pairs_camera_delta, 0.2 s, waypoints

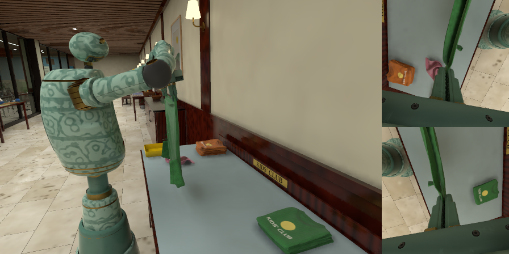R -74 -130 1018, 20 94 27, 95 -26 20, 3. L -153 -196 1314, 20 94 27, -94 26 -21, 3. Base. Camera 659, -3 -97 -23

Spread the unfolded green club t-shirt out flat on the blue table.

R: position x=-28 y=+8 z=-9 rotation rx=-1.2 ry=-0.6 rz=+2.5 grip=-3 | L: position x=-28 y=+7 z=-6 rotation rx=-0.6 ry=-0.7 rz=+2.9 grip=+3 | base forward=+0 left=+0 turn_left=+0.0
